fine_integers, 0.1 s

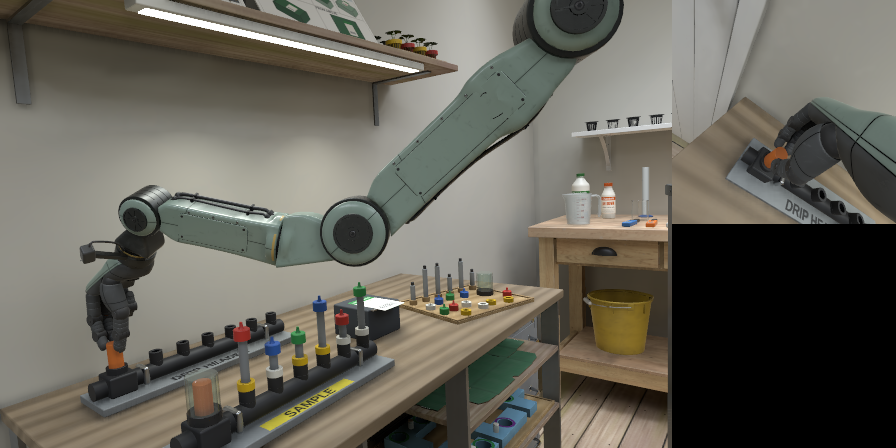R 823 152 113, 0 2 -100, 96 -28 -1, 17, tips 20 35 149, 30 72 150, 8 71 150, -14 52 67. Base. Camera 102 762 378, 40 -91 -10, -92 -40 -6
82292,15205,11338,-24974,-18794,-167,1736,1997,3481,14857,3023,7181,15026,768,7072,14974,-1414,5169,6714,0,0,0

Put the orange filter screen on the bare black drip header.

82282,15214,11098,-24963,-18776,-119,1856,2000,3415,14836,3028,7201,15058,768,7167,14968,-1413,5178,6717,16,0,0
